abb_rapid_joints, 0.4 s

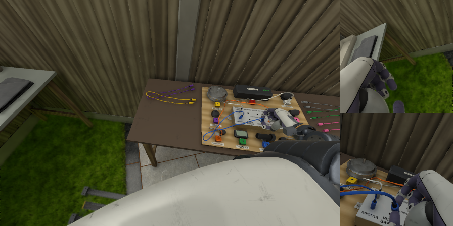R joints -64 23 56 124 73 -28 3, 252 -544 957, 44 11 -89, 78 -54 31, 2, tips 18 34 107, 19 56 109, 7 46 62, -10 43 55, -22 42 50. L joints -19 63 51 125 73 -92 12, 390 469 1136, 0 0 -100, -100 1 0, 10, tips 17 -29 107, 18 -65 108, 6 -43 74, -10 -40 66, -21 -40 59. Torso joints 774. Base. Head -22 55. Camera 117 -27 1474, 53 -22 -82, -38 -93 0
T_ROB_R: MoveAbsJ [-64.3,22.7,55.9,123.7,73.5,-28.1,3.3], vmax, fine, tool0;
T_ROB_R: g_MoveTo 2.4;
T_ROB_R: Set_thumb [17.7,33.7,107.0];
T_ROB_R: Set_index [19.0,56.5,109.1];
T_ROB_R: Set_middle [6.5,45.7,61.9];
T_ROB_R: Set_ring [-10.0,43.4,55.2];
T_ROB_R: Set_little [-22.0,41.9,50.2];
T_ROB_L: MoveAbsJ [-18.7,62.6,50.9,124.8,73.3,-92.0,12.0], vmax, fine, tool0;
T_ROB_L: g_MoveTo 9.8;
T_ROB_L: Set_thumb [17.4,-29.0,106.6];
T_ROB_L: Set_index [17.9,-64.7,107.8];
T_ROB_L: Set_middle [6.2,-43.1,74.4];
T_ROB_L: Set_ring [-9.7,-40.1,65.9];
T_ROB_L: Set_little [-21.5,-39.5,59.4];
Set_torso [773.7];
Set_base [0.0,0.0,0.0];
Set_head [-22.2,54.9];

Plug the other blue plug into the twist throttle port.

T_ROB_R: MoveAbsJ [-57.8,12.0,65.0,114.4,90.5,-42.0,-5.3], vmax, fine, tool0;
T_ROB_R: g_MoveTo 0.3;
T_ROB_R: Set_thumb [18.8,47.1,98.3];
T_ROB_R: Set_index [21.6,40.6,98.2];
T_ROB_R: Set_middle [6.5,45.7,62.0];
T_ROB_R: Set_ring [-10.2,43.8,54.6];
T_ROB_R: Set_little [-21.6,41.8,50.3];
T_ROB_L: MoveAbsJ [-18.6,62.8,51.0,124.8,73.5,-92.1,12.1], vmax, fine, tool0;
T_ROB_L: g_MoveTo 10.0;
T_ROB_L: Set_thumb [17.2,-28.9,106.6];
T_ROB_L: Set_index [17.4,-64.5,107.9];
T_ROB_L: Set_middle [6.1,-43.2,74.1];
T_ROB_L: Set_ring [-9.6,-40.2,66.3];
T_ROB_L: Set_little [-21.3,-39.6,59.5];
Set_torso [772.7];
Set_base [0.0,0.1,0.0];
